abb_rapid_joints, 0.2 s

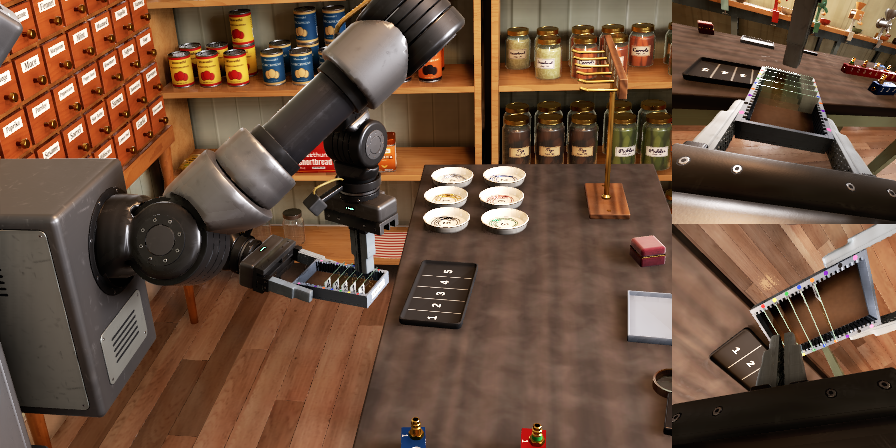R joints -30 133 14 128 -50 16 0, 394 -421 93, 0 0 -100, 49 87 0, 4. L joints 72 -12 -104 70 -1 20 -108, 416 -337 48, -25 -95 -18, -97 26 0, 86. Torso joints 631. Camera -786 -654 745, 88 20 -43, 19 -98 -8
T_ROB_R: MoveAbsJ [-29.7,133.4,14.2,127.8,-49.7,16.1,-0.1], vmax, fine, tool0;
T_ROB_R: g_MoveTo 3.6;
T_ROB_L: MoveAbsJ [71.7,-11.6,-103.8,69.6,-0.6,19.9,-108.4], vmax, fine, tool0;
T_ROB_L: g_MoveTo 86.2;
Set_torso [631.4];

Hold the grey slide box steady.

T_ROB_R: MoveAbsJ [-29.3,133.1,13.2,127.5,-49.6,16.0,-13.6], vmax, fine, tool0;
T_ROB_R: g_MoveTo 6.8;
T_ROB_L: g_MoveTo 80.2;
